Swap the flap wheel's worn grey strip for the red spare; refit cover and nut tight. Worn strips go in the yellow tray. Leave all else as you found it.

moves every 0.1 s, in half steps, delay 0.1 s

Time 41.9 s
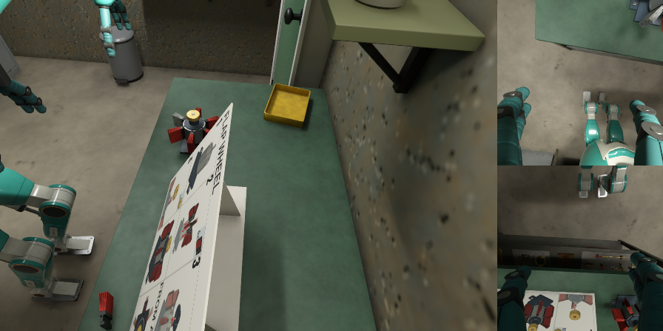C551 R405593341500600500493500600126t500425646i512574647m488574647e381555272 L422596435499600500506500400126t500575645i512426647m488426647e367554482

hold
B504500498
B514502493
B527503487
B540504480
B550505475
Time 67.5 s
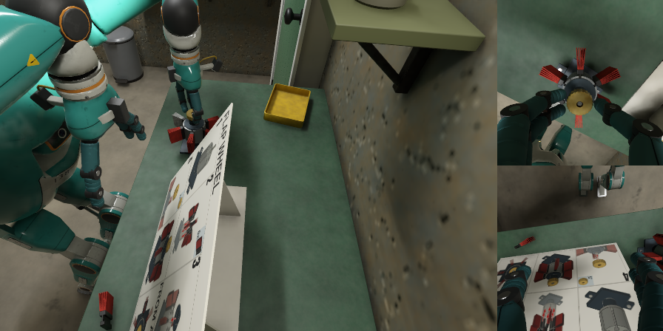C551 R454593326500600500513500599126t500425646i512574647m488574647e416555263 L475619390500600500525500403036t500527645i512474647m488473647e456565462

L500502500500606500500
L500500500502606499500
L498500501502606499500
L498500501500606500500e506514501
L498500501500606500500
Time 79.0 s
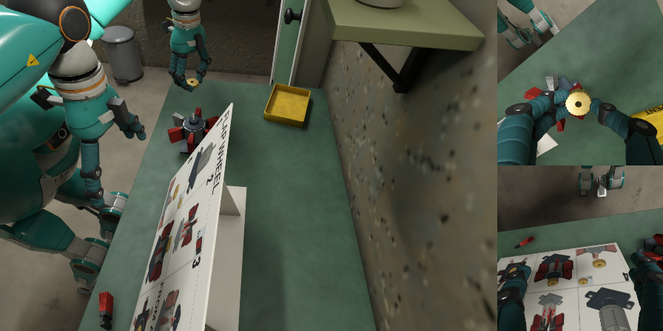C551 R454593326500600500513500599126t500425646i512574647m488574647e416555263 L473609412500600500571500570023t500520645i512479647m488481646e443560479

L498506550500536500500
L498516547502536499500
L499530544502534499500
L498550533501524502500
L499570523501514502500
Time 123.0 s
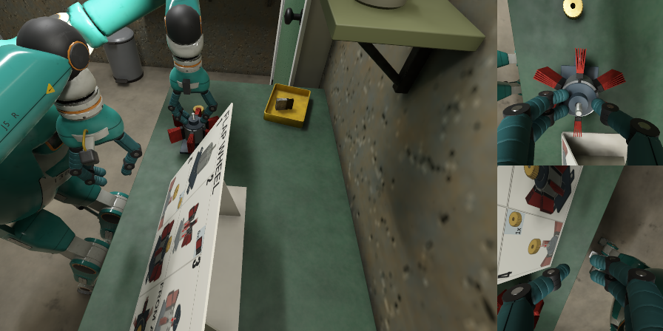C551 R447606330500600500407500463026t500478645i512521646m488521647e421563262 L475624390500600500600500494031t500524645i512476646m488476646e457567462

L500492500m500497501
L500474500i500498501
L500458500t500507500i500495500m500496500
L499452503500498500500i500496500m500497500
L499460513500492500500i500497500m500498500
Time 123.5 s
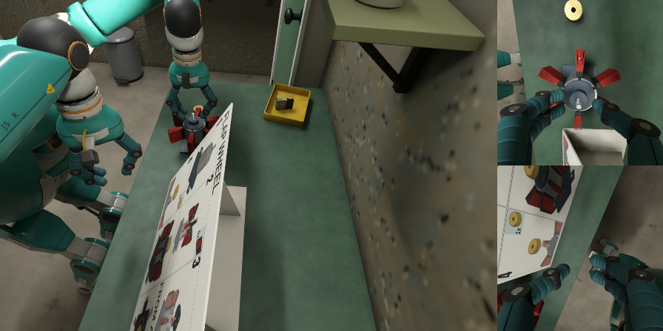C551 R447606330500600500407500463026t500478645i512521646m488521647e421563262 L475616391500600500600500494041t500529645i512471647m488471647e456564462

L498476528500484500500t500502500
L496490544500476500500e477492537
L496496554500470500500e473494545
L496498558500466500500e471500549
L496502561500464500500
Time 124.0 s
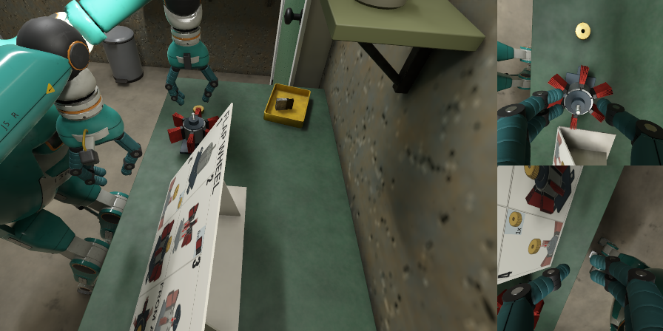C551 R447606331500600500407500463026t500478645i512521646m488521647e421563261 L474613402500600500598500518044t500531645i512470647m488470647e450563472

L496502561500464500500
L496500561500464500500
L496504561501466502500
L497512560501466502500
L497526553500470500500
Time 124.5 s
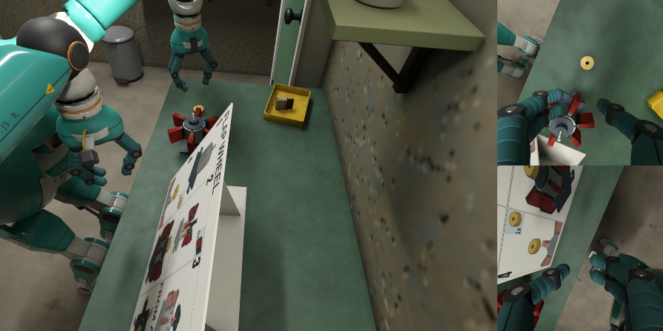C551 R447606330500600500407500463026t500478645i512521646m488521647e421563261 L473614419500600500587500549044t500531645i512470647m488470647e440566485

L497544541500476500500
L498558526500484500500
L499570513
L501568504500498500500e501512504
L500556500
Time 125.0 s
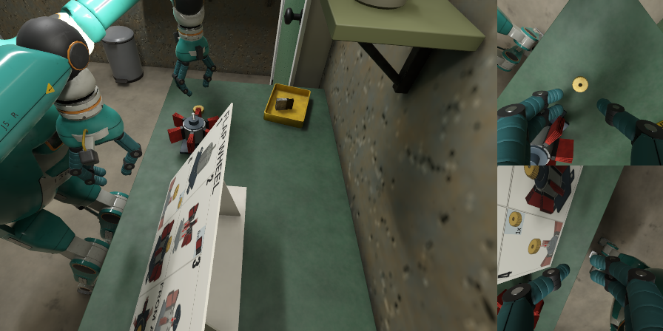C551 R447606330500600500407500463026t500478645i512521646m488521647e421563261 L472628426500600500580500560044t500531645i512470647m488470647e437571491

L502534499
L500516500
hold
hold
L502512499i500501500m500501500
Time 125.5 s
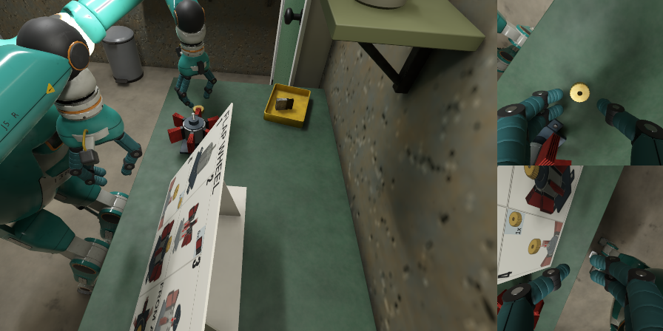C551 R447606330500600500407500463026t500478645i512521646m488521647e421563261 L472635425500600500580500560044t500531645i512470647m488470647e437572491

L503526501t500496499i500503499m500503499
L501532502t500500501i500501500m500501500
L501530502t500496499i500503499m500503499
L500530500t500500501i500500501m500500501
L500526500
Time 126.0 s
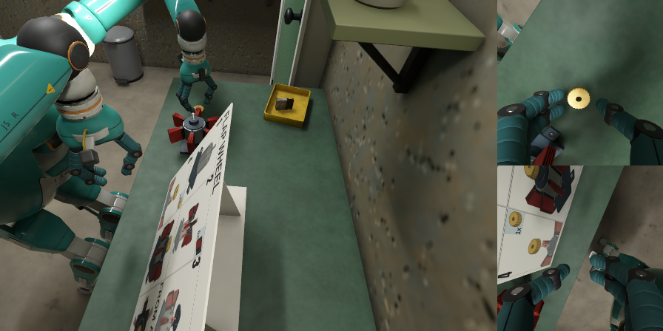C551 R447606331500600500407500463026t500478645i512521646m488521647e421563261 L473641426500600500580500560039t500529645i512472646m488472646e439574491

L500516500i500499500
Lt500501500
hold
Lt500495499i500504500m500505499
Lt500489500i500511501m500506500
Li500511500m500506500
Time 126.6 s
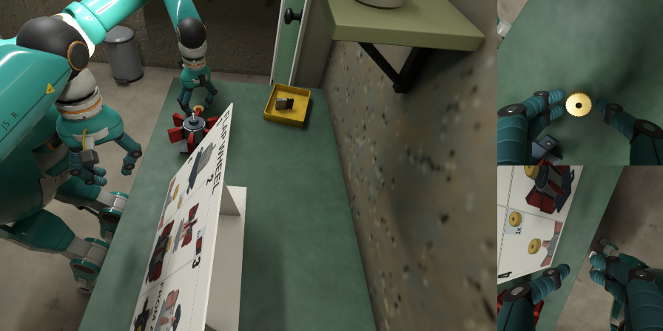C551 R447606330500600500407500463026t500478645i512521646m488521647e421563261 L473644426500600500580500560037t500527645i512473646m488474647e439575491

Lt500495500i500505500m500505500
Lt500501499i500500499m500506499
Lt500495498i500505498m500503499
Lt500488496i500510497m500506498
Lt500485496i500511497m500507498
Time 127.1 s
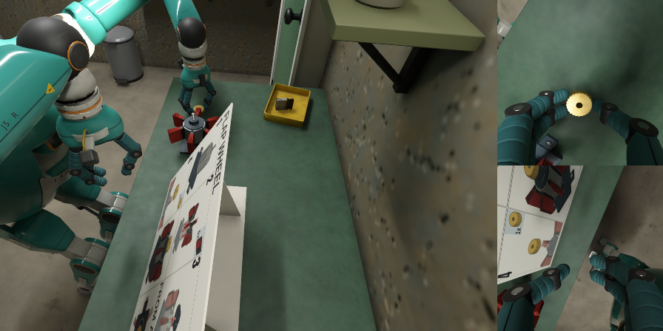C551 R447606330500600500407500463026t500478645i512521646m488521647e421563261 L473644426500600500580500560028t500523646i512478647m488478647e439575491

Lt500487496
hold
Lm500508497
hold
hold
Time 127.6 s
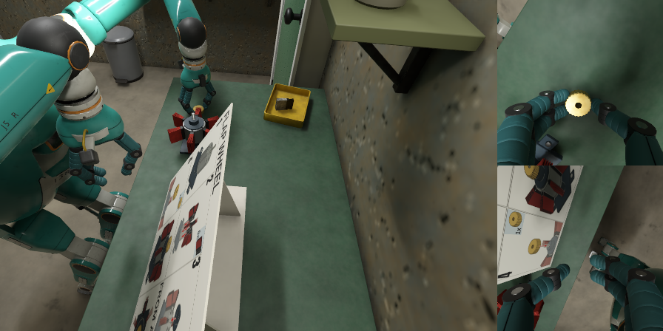C551 R447606331500600500407500463026t500478645i512521646m488521647e421563261 L473644426500600500580500560026t500521645i512478647m488478647e439575491

L500480500
L500458500
L500434500
L500416500t500488496i500512497
L499404496500498500500t500486495i500513496m500510497e493468490
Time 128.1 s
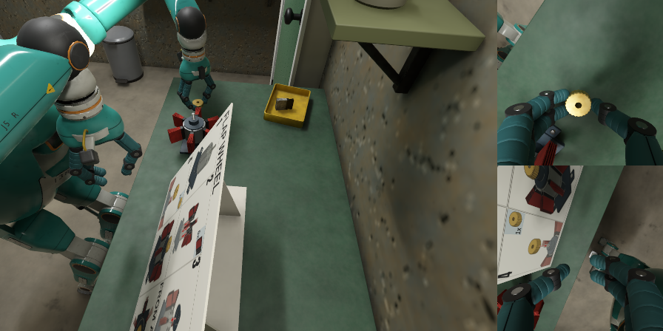C551 R447606331500600500407500463026t500478645i512521646m488521647e421563261 L473634426500600499580500560026t500521645i512478647m488478646e437572491

L500404490501494502500t500485495i500514496m500511497
L501418473501486502500t500484494
L501438458500476500500
L503460447500468500500
L503478440500466500500
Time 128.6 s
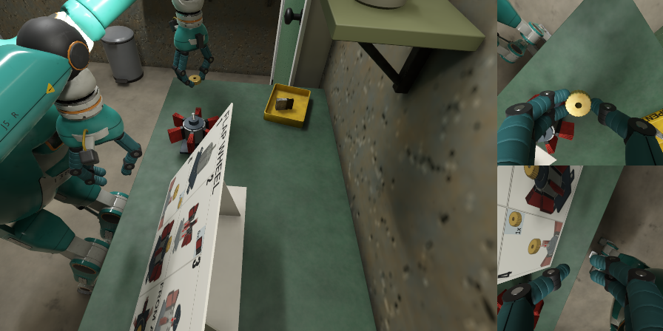C551 R447606331500600500407500463026t500478645i512521646m488521647e421563262 L473612419500600500571500571025t500521645i512478647m488479646e441564483

L503492437500464500500
L503498437500464500500e527478450
L502500438500464500500e524478450
L503500440500464500500e521480449
L503500440500464500500
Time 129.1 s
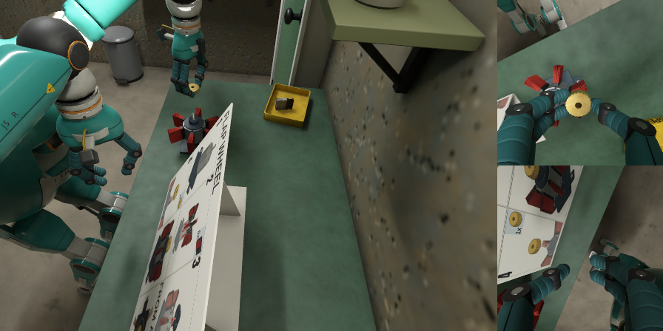C551 R447606331500600500407500463026t500478645i512521646m488521647e421563262 L474610402500600500543500590025t500521645i512478647m488479646e449558469

L503502444499468498500
L502512460497476499500
L501520477498486501500
L500514490
hold
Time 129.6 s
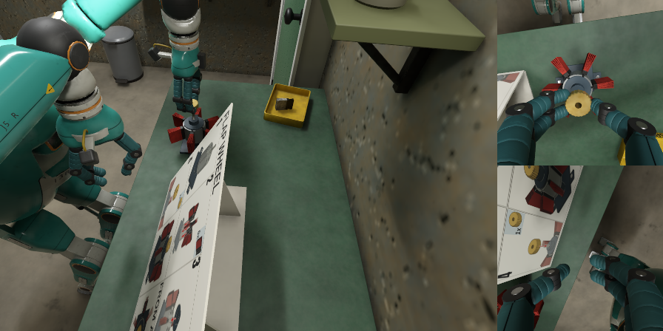C551 R447606331500600500407500463026t500478645i512521646m488521647e421563262 L475613391500600500522500598025t500521645i512478647m488479646e452557461

hold
hold
L501506502
L503512501
L503512501
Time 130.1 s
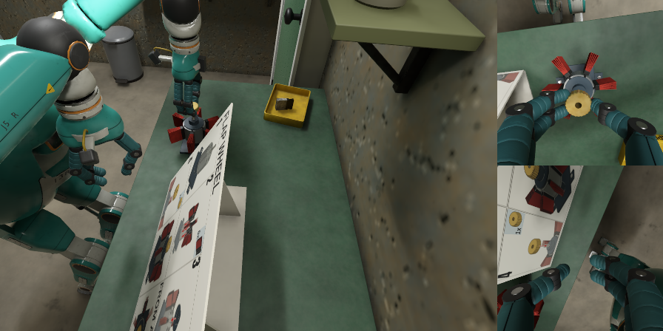C551 R447606331500600500407500463026t500478645i512521646m488521647e421563261 L475615391500600500522500598025t500521645i512478647m488479646e452558462

L500508500
L500508500
L500508500
L500506500
hold
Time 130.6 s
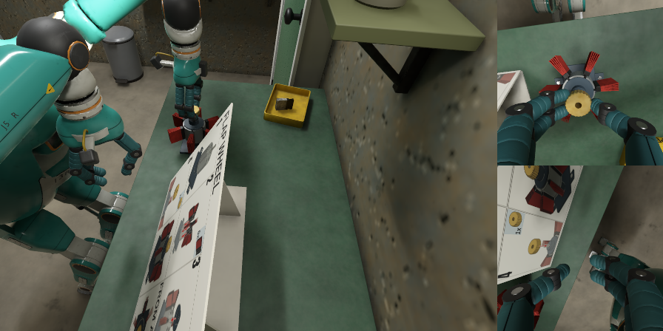C551 R447606330500600500407500463026t500478645i512521646m488521647e421563261 L475617391500600500522500598025t500521645i512478647m488479646e453559462

hold
hold
L500504500
L500508500
L500510500
L500510500
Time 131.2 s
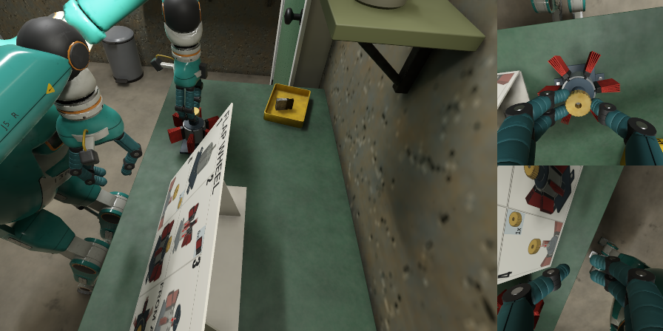C551 R447606330500600500407500463026t500478645i512521646m488521647e421563261 L475619391500600500522500598025t500521645i512478647m488479646e453559462

hold
L498502501
hold
hold
L500502500500544500500t500478491i500519493m500517494
L500502500502588499500t500476490i500521493m500518494
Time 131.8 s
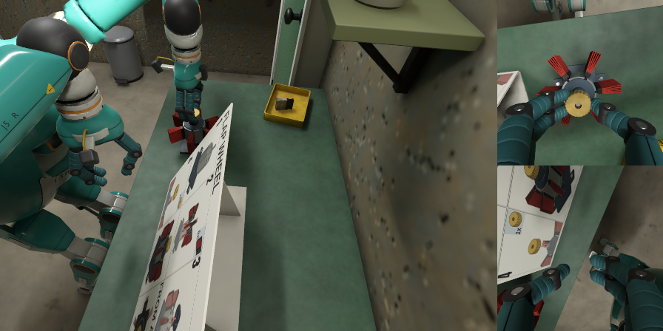C551 R447606330500600500407500463026t500478645i512521646m488521647e421563261 L475619391500600500534500594025t500520645i512479647m488479646e454560462

L500502500502604499500e507512500
L500502500500606500500t500477490
L500502500500606500500
L500502500502606499500
L498502501502606499500e506512498
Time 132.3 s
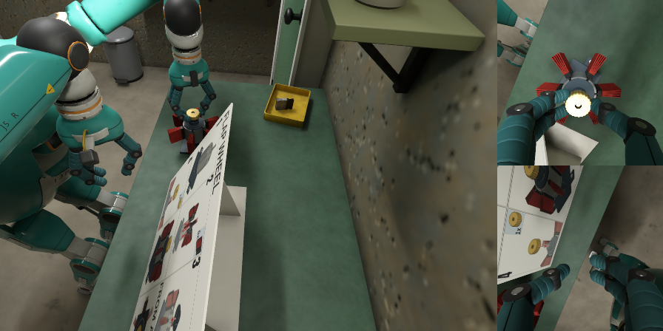C551 R447606330500600500407500463026t500478645i512521646m488521647e421563261 L476619390500600500597500523024t500520645i512479647m488479646e456565462

L498502501500606500500t500478490i500519493m500516494
L498502501500606500500
L498502501502606499500
L498502501502606499500e506512498
L498502501502606499500
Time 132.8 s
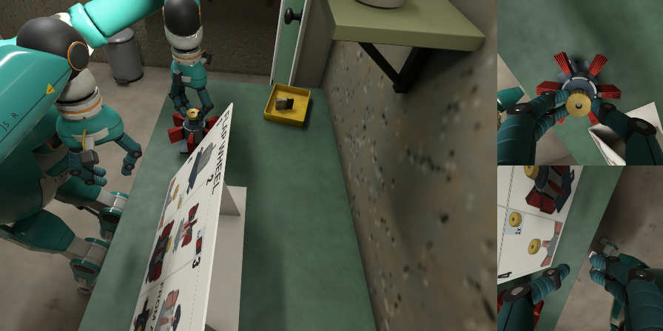C551 R447606330500600500407500463026t500478645i512521646m488521647e421563261 L475619390500600500572500431024t500521645i512480647m488480646e458569462

L498502501500606500500
L498502501500606500500
L498502501500606500500t500476489m500516494e506516501
L498502501500606500500
L498502501502606499500
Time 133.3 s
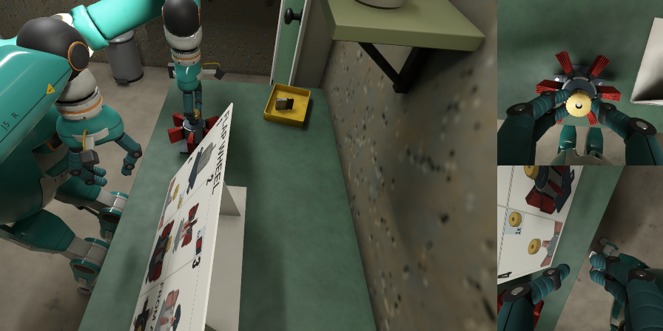C551 R447606330500600500407500463026t500478645i512521646m488521647e421563261 L475619390500600500481500402024t500521645i512480647m488480646e460573462

L498502501502606499500e504512499
L497502502500606500500
L497502502500606500500
L499502503500608500500i500520492m500517494
L499502503500606500500e503510501
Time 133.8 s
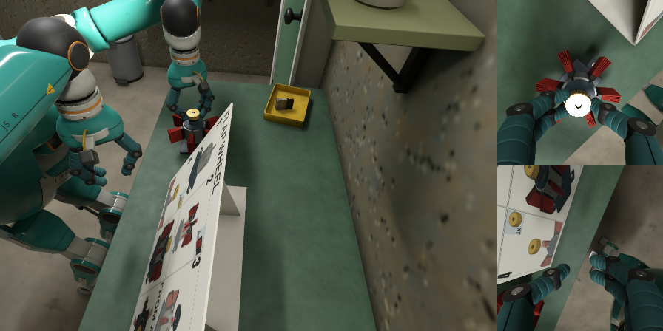C551 R447606330500600500407500463026t500478645i512521646m488521647e421563262 L475619390500600500407500463024t500520645i512479647m488479646e462578461

L499502503500606500500t500476489i500521492m500518494
L498502501500606500500t500475489
L498502501500606500500e498496501
L498502501500606500500t500481493i500516495m500514496
L498502501500606500500t500494498i500506499m500505499e501506502
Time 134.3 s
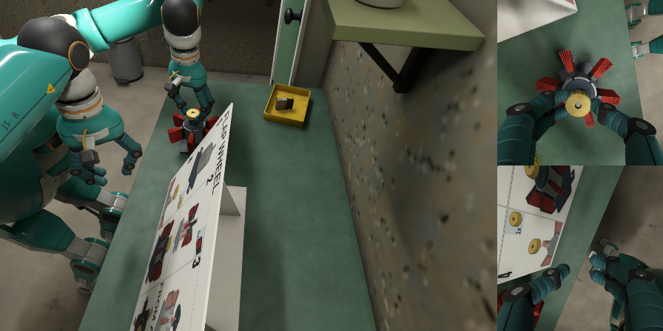C551 R447606331500600500407500463026t500478645i512521646m488521647e421563262 L475619391500600500418501558024t500520645i512479647m488479646e462579462

L498502501500600500500t500501500i500499500m500499500
L498502501502562499500t500502500i500498500m500498500
L497502499500522500500t500503500i500497500m500497500
L499502498500504500500t500504500i500497500m500497500
hold
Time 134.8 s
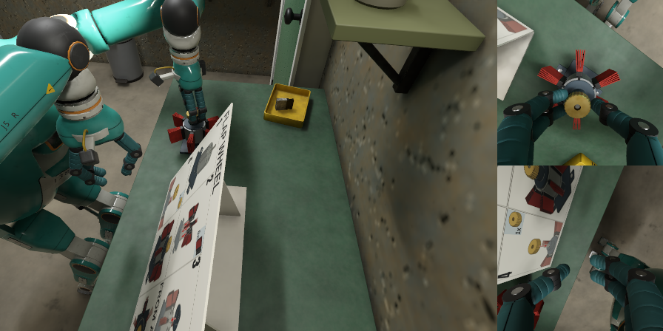C551 R447606330500600500407500463026t500478645i512521646m488521647e421563261 L474620391500600500455500589031t500524645i512475647m488475647e462581461

hold
L500498500500454500500t500502500i500499499
L500498500500410500500t500502500e495486503
L500500500498396501500
L499500498498394501500e494482502
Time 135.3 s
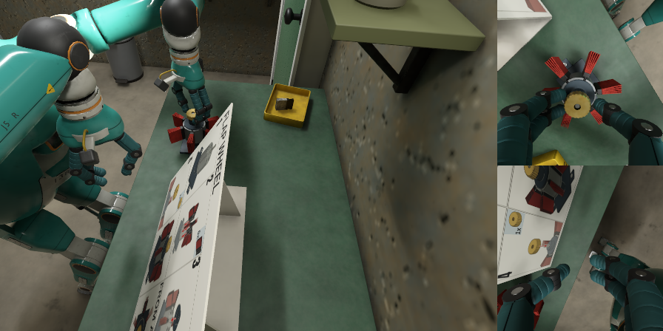C551 R447606330500600500407500463026t500478645i512521646m488521647e421563261 L474620391500600500411500545036t500527645i512474646m488474647e462579462

L499498498500394500500
L500498500500394500500
L502500499498394501500e492480503
L501500497498394501500
L499500498501394502500
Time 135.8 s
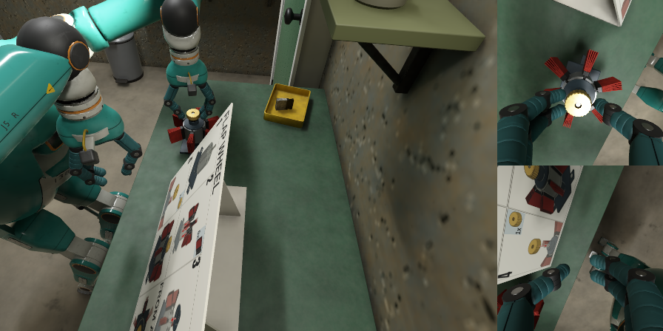C551 R447606331500600500407500463026t500478645i512521646m488521647e421563262 L474620390500600500409500458037t500527645i512473646m488474647e460574462

L502500499500392500500
L502498499500392500500
L503498501500394500500e491478501
L502500499500394500500
L500500500500394500500
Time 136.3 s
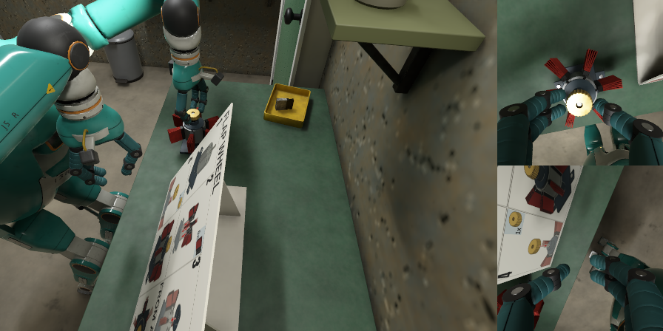C551 R447606331500600500407500463026t500478645i512521646m488521647e421563262 L475619390500600500487500401037t500527645i512473646m488474647e458569462

L501500502498394501500
L503500501498394501500
L503500501500394500500e492480498
L500498500500394500500
L500498500500394500500
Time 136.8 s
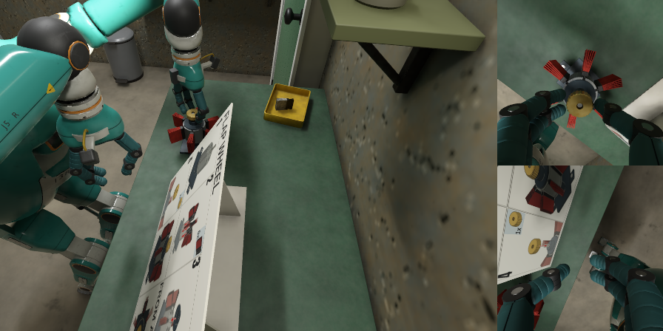C551 R447606330500600500407500463026t500478645i512521646m488521647e421563262 L475619390500600500576500435037t500527645i512473646m488474647e456565462

L501500502500392500500
L501500502500394500500e490480500
L499500503500394500500
L498498501500394500500
L501500502498394501500
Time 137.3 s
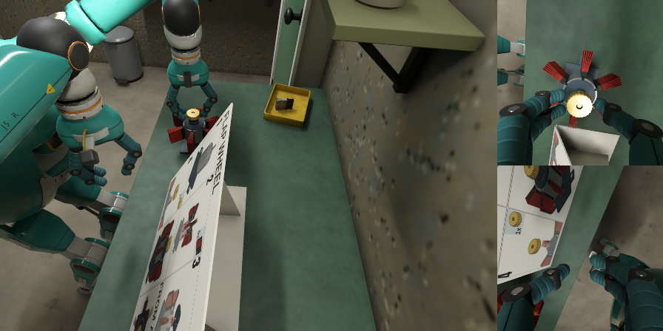C551 R447606330500600500407500463026t500478645i512521646m488521647e421563261 L475619390500600500592500539037t500527645i512473646m488474647e454561462

L501500502498394501500e489480498
L498500501500392500500t500496500i500504500m500505500
L498498501500394500500
L498500501498402501500t500495500i500504500m500505500
L500500500500438500500t500496500i500504500m500502500
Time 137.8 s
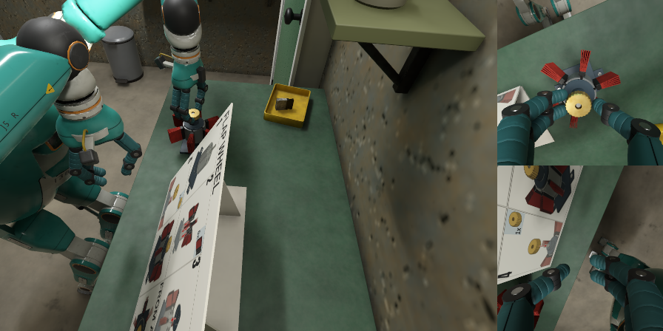C551 R447606330500600500407500463026t500478645i512521646m488521647e421563261 L475619391500600500529500596030t500523645i512477646m488476647e452556461

L500500500500476500500t500496500i500504500m500501499
L500500500500496500500t500499500i500499500m500502499
Lt500488496i500508498m500511497
L500500500500508500500t500477489i500518493m500521493
L500500500500546500500t500470484i500524490m500526489e501502502
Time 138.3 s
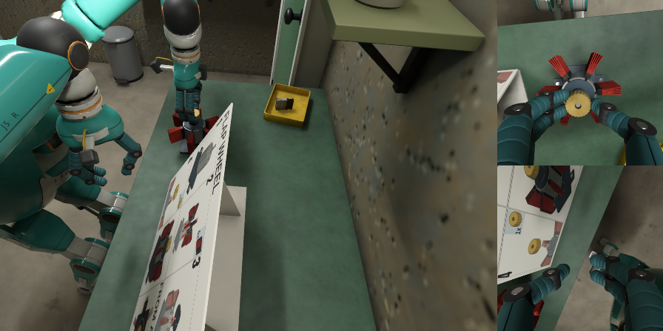C551 R447606331500600500407500463026t500478645i512521646m488521647e421563262 L475619391500600500521500598024t500520645i512479646m488478647e452556461

L502500499500584500500t500472486i500522491m500524491
L502498499500602500500
L502498499500606500500
L499498498502606499500e508514502
L499498498502606499500
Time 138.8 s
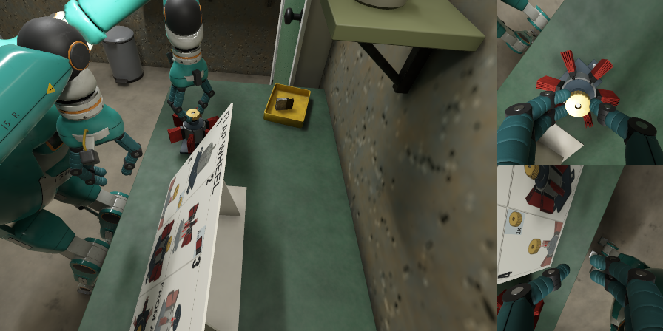C551 R447606331500600500407500463026t500478645i512521646m488521647e421563261 L475619391500600500594500535023t500520645i512480646m488479646e454560462

L499498498500608500500
L499498498500608500500e507514500
L496498498500606500500
L496498498502606499500
L497500499502606499500
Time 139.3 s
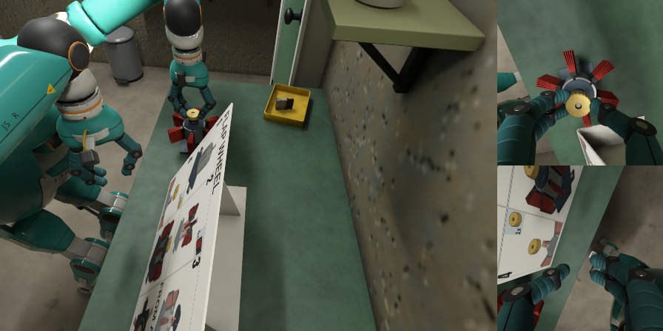C551 R447606330500600500407500463026t500478645i512521646m488521647e421563261 L476619390500600500586500448023t500520645i512480646m488479646e457565462

L496500501500606500500t500473487i500520492m500522491e504510499
L496498501500606500500
L496498501500606500500m500522492
L494500502500608500500
L495500503500608500500e506514501
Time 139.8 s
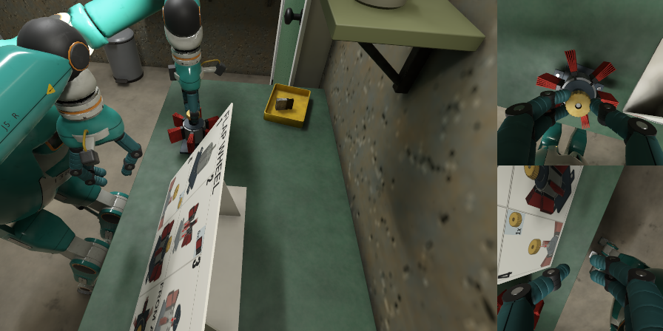C551 R447606330500600500407500463026t500478645i512521646m488521647e421563261 L475619390500600500502500400023t500520645i512480646m488479646e458570462

L495498503502606499500
L495500503502606499500
L496500505500606500500
L496500505500606500500e503510501
L498500504500606500500
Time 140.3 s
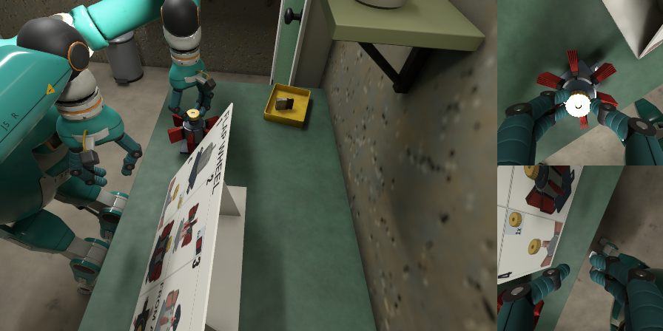C551 R447606330500600500407500463026t500478645i512521646m488521647e421563261 L475619390500600500417500444023t500520645i512480646m488479646e460573462

L498500504500606500500
L499500506502606499500
L499500506502606499500t500474488e504514499
L501500504502606499500
L501500504500608500500t500480492i500515495m500517495
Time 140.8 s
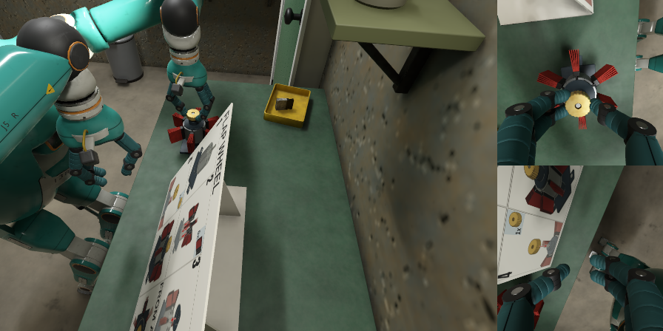C551 R447606330500600500407500463026t500478645i512521646m488521647e421563261 L475619390501600500408501539023t500520645i512480646m488479646e461578462

L502500503500608500500t500493498i500505499m500506499e503510498
L502500503502598499500t500501500i500499500m500499500
L501500502502560499500t500502500i500498500m500498500
L501500502501522502500t500503500i500497500m500497500
Lt500503500i500497500m500497500
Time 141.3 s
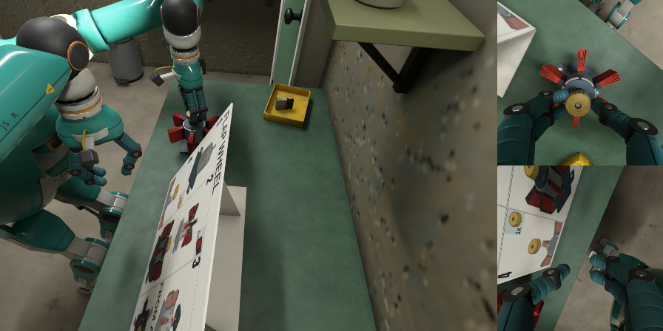C551 R447606331500600500407500463026t500478645i512521646m488521647e421563261 L475619391500600500453500588030t500523645i512476646m488476647e462580461

L500500500500500500500
Li500499499
L499500498500484500500t500502500
L499500498500442500500t500502500i500499500
L499500498500408500500t500502500
L499500498500396500500e493482505
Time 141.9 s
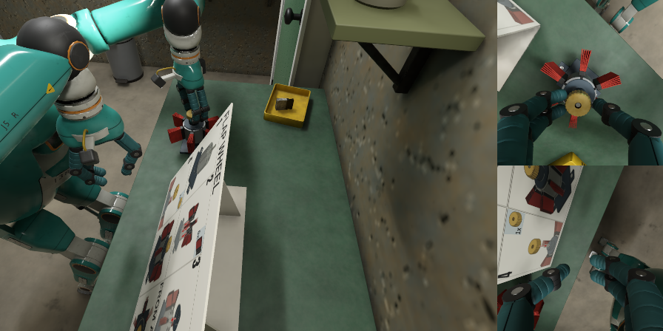C551 R447606331500600500407500463026t500478645i512521646m488521647e421563261 L475619391500600500430500571035t500526645i512474646m488474647e462579461

L500500500500394500500t500501500
L500500500500394500500
L500500500498394501500
L500500500498394501500e492480503
L501498497500394500500
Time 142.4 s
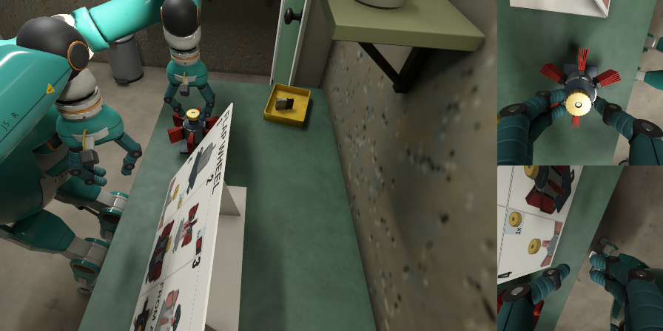C551 R447606330500600500407500463026t500478645i512521646m488521647e421563262 L475619390500600500402500480036t500527645i512474646m488474647e460575462

L501500497500394500500
L501502497500394500500
L500500500500394500500e492482503
L501498502500394500500
L500498500500392500500
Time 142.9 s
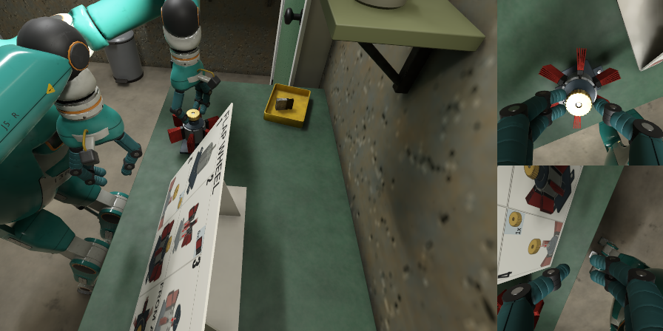C551 R447606331500600500407500463026t500478645i512521646m488521647e421563262 L475619390500600500464500407036t500527645i512474646m488474647e459570462

L502500499498392501500
L503500501498394501500e491480501
L503500501500394500500
L501500502500394500500
L500502500500394500500
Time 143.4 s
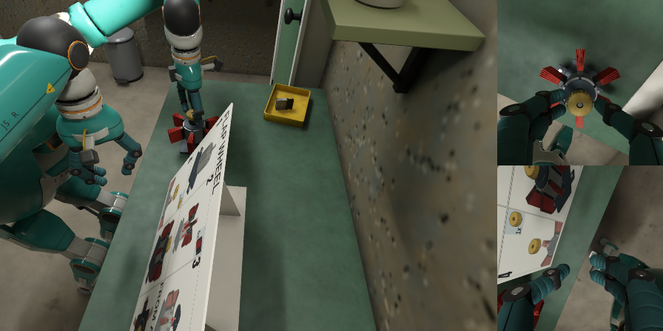C551 R447606331500600500407500463026t500478645i512521646m488521647e421563261 L475619390500600500560500420036t500527645i512474646m488474647e457566462

L501500502500394500500e492482498
L501500502500394500500
L501498502500394500500
L498500501498394501500e490482500
L498500501498394501500
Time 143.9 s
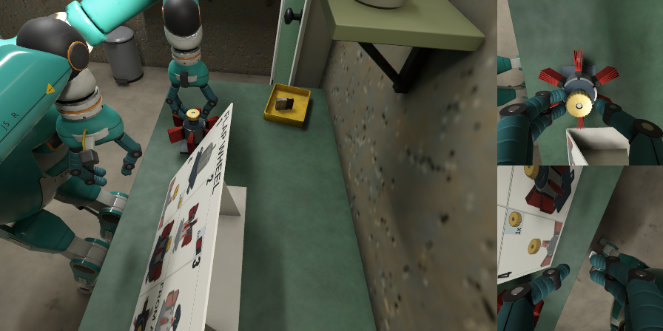C551 R447606330500600500407500463026t500478645i512521646m488521647e421563261 L475619390500600500600500507036t500527645i512474646m488474647e455562462

L499500503500394500500
L500500500500394500500
L500500500500394500500t500496500i500504500m500506499e489478498
L498500501500394500500
L498498501498410501500t500496500i500504500
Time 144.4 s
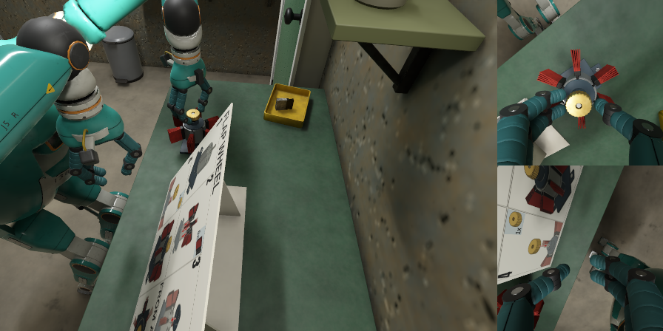C551 R447606331500600500407500463026t500478645i512521646m488521647e421563261 L475619391500600500548500588033t500526645i512475646m488476647e452557461

L498500501498452501500t500496500i500504500m500501500
L501500502500486500500t500496500i500504500
Lt500497499i500501500m500503499
Lt500486495i500511497m500514496
L502500499500516500500t500476489i500519493m500522492
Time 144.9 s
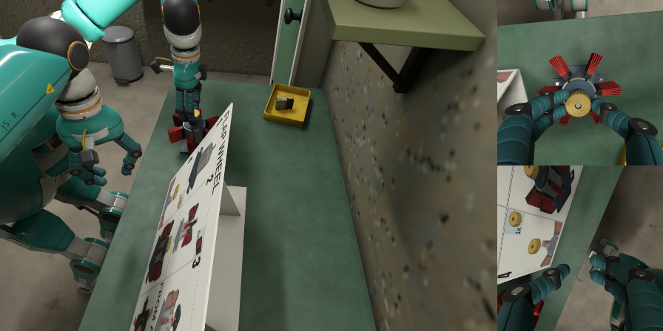C551 R447606330500600500407500463026t500478645i512521646m488521647e421563261 L475619391500600500518500598026t500521645i512478647m488477647e452556461

L502500499500558500500t500478490
L503500501500592500500t500476489i500519493m500522492e507512503
L502500499500604500500t500474487i500520492m500523491
L502500499502606499500t500473486m500524490
L501500497501608497500t500477489i500517493m500521492
